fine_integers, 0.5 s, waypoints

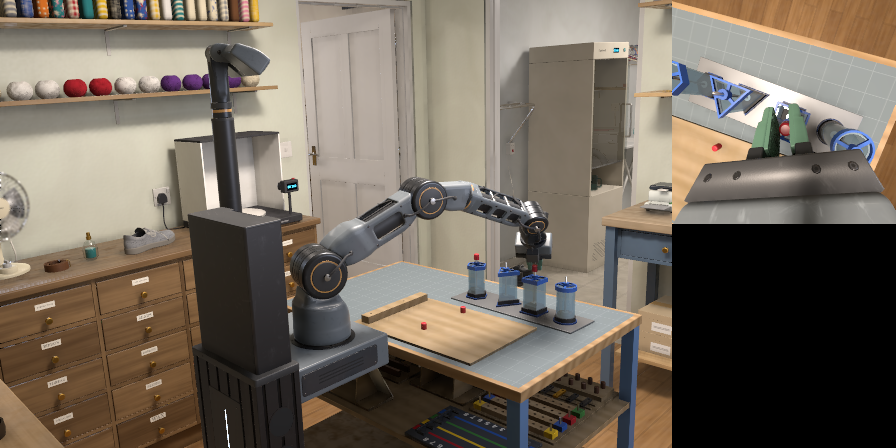R 724 -168 155, 51 25 -82, 45 -89 0, 15. Base. Camera -852 -1131 695, 64 74 -22, 75 -66 -6
72368,-16756,15502,-27973,-6628,-8840,1501,0,0,0

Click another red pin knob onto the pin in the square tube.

72343,-16746,14329,-27970,-6635,-8848,0,-7,0,5
